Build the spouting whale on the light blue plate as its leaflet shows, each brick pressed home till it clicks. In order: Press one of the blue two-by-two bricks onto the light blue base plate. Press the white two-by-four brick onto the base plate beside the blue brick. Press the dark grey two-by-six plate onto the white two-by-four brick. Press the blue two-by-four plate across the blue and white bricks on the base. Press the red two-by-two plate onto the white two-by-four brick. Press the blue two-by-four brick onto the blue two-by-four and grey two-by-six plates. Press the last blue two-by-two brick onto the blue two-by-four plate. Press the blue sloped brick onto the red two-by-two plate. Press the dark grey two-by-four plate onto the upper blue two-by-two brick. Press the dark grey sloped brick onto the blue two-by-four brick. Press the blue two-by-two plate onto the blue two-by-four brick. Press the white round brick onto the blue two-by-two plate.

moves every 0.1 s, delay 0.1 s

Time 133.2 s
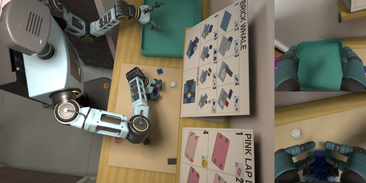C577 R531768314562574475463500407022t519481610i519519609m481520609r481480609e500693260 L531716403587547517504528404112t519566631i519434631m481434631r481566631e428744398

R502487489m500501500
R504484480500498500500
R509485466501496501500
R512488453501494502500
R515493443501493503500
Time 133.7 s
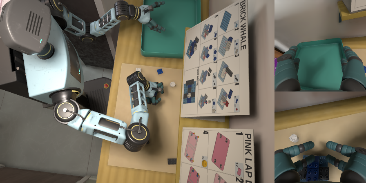C577 R534762304562575478467500406024t519480609i519520609m481521609r481480609e497687247 L531716403587547517504528404112t519566631i519434631m481434631r481566631e428744398

R516497438501493503500
R516501436501493503500
R516503435500493503500
R516505435500492503500
R516507436500492503500
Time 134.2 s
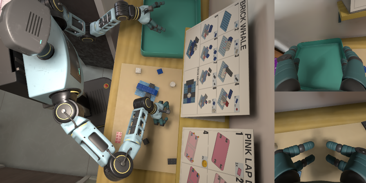C577 R541762279560578486477500403024t519480609i519520609m481521609r481480609e482684226 L531716403587547517504528404112t519566631i519434631m481434631r481566631e428744398

R516509436501492503500
R516510436501493503500
R517511436500493503500
R516512437500493503500
R516513439500492503500
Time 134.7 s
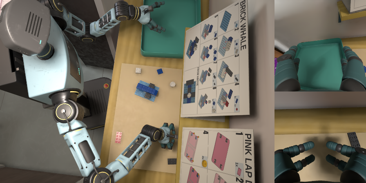C577 R548767250557582493488500401024t519480609i519520609m481521609r481479609e465684214 L531716403587547517504528404112t519566631i519434631m481434631r481566631e428744398

R515514441500493503500
R514513446500493502500
R511513453499494502500
R509512463499495501500
R507511471499497501500
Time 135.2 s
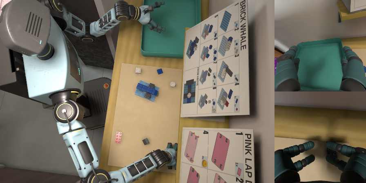C577 R555774226554584500499500400024t519480609i519520609m481521609r481479609e462684212 L531716403587547517504528404112t519566631i519434631m481434631r481566631e428744398

R505509480499498501500
R503508486
R501506493500499500500
hold
R499501500
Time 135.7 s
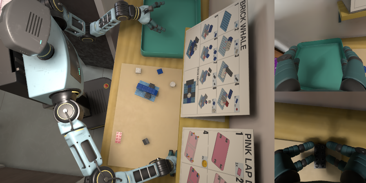C577 R557778218553585501502500400024t519480609i519520609m481521609r481479609e466686214 L531716403587547517504528404112t519566631i519434631m481434631r481566631e428744398

hold
hold
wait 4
R498498501
R498498502
hold
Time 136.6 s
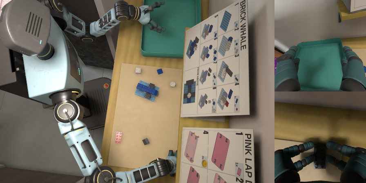C577 R557778218553585501502500400024t519480609i519520609m481521609r481479609e466686214 L531716403587547517504528404112t519566631i519434631m481434631r481566631e428744398

hold
hold
R499502502
R499504503499500500500
R499505503
R499505502t500505500i500495500m500495500r500505500
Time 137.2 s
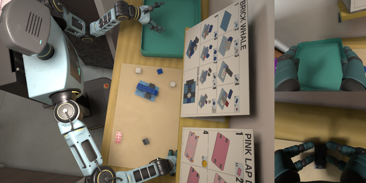C577 R557779219553585501502500400024t519480609i519520609m481521609r481479609e466686215 L531716403587547517504528404112t519566631i519434631m481434631r481566631e428744398

hold
R498502500t500505500i500495500m500495500r500505500
Rt500505500i500495500m500500501r500501500
R499500500t500505500i500495500m500500499
R499499500t500505500i500495500m500500499
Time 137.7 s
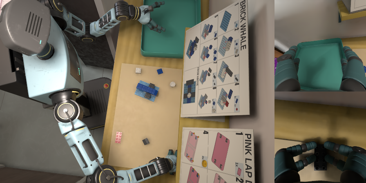C577 R557781219553585501502500400013t519486609i519515609m481518610r481482610e467686215 L531716403587547517504528404112t519566631i519434631m481434631r481566631e428744398

Rt500505500i500495500
R499498501t500505500i500495500
R499497501t500505500i500495500
Ri500495500
R499496501t500501498i500498498m500496498r500504497
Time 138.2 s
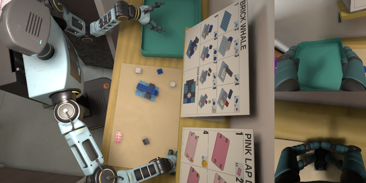C577 R557780219553585501502499400000t519494610i519508609m481519609r481482610e467686215 L531716403587547517504528404112t519566631i519434631m481434631r481566631e428744398

R499496501t500502497i500496496m500494497r500507496
R499495501t500500498i500499498m500497498r500503498
R499494501
R498493501r500503498
hold
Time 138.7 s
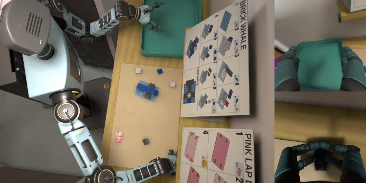C577 R557779219553585501502499400000t519494608i519507608m481519609r481483609e466686215 L531716403587547517504528404112t519566631i519434631m481434631r481566631e428744398

hold
hold
hold
R498496503500499500500
R496493507500498500500
R492490516500496500500
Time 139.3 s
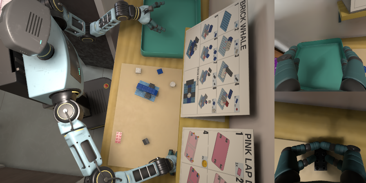C577 R556777220553585501503499400000t519493608i519507608m481519609r481483609e465685214 L531716403587547517504528404112t519566631i519434631m481434631r481566631e428744398

R487489526500493500500
R482488538500489500500
R478487546500486500500
R475488553500484500500
R473488558501483500500
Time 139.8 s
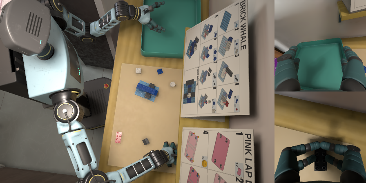C577 R550773233552585508517499401000t519493608i519507608m481519609r481483609e460684212 L531716403587547517504528404112t519566631i519434631m481434631r481566631e428744398

R471489560501483500500
R471490560501482501500
R471490561500482501500
R470491561500482501500
R470491561501482500500
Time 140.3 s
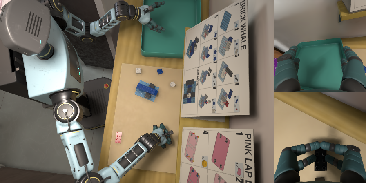C577 R538768260548585521542499409000t519493608i519507608m481519609r481483609e456684210 L531716403587547517504528404112t519566631i519434631m481434631r481566631e428744398

R470492560501482500500
R470493560501482501500
R470493560500482501500
R470494560500482501500
R470494560500481500500e529501514
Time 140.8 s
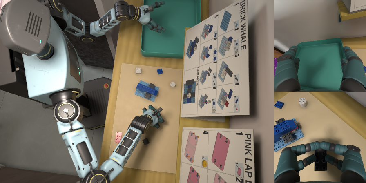C577 R524765289539585534566499425000t519493608i519507608m481519609r481483609e464685213 L531716403587547517504528404112t519566631i519434631m481434631r481566631e428744398

R470494559501481500500e532500518
R469494559501482500500e535498521
R469496557500483501500e536502525
R471497555500483501500e536504529
R474498550500485501500e533505530
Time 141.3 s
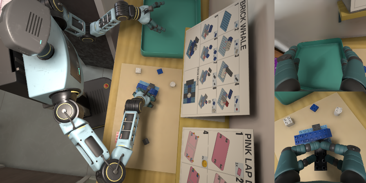C577 R512763312529585543583499444000t519493608i519507608m481519609r481483609e476685220 L531716403587547517504528404112t519566631i519434631m481434631r481566631e428744398

R477499543501487500500e528504529
R481501535501489500500
R484502527501491500500
R488503520500494500500
R492503513500496500500
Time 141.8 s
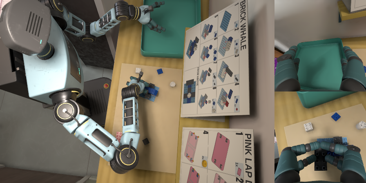C577 R503764330521585548592500460000t519493608i519507608m481519609r481483609e489687233 L531716403587547517504528404112t519566631i519434631m481434631r481566631e429744398

R495503508
R497503504
hold
hold
hold
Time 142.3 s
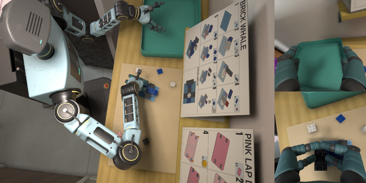C577 R502765332520585548593500462000t519493608i519507608m481519609r481483609e490688235 L531716403587547517504528404112t519566631i519434631m481434631r481566631e428744398

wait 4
R499500499
hold
hold
hold
R499502500
R499504500
R499505500500500501500
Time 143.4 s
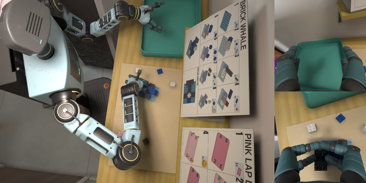C577 R502766332520585548592500462000t519493608i519507608m481519609r481483609e490689235 L531716403587547517504528404112t519566631i519434631m481434631r481566631e428744398

R499504500
R498503500
R498502501
R499501501
hold
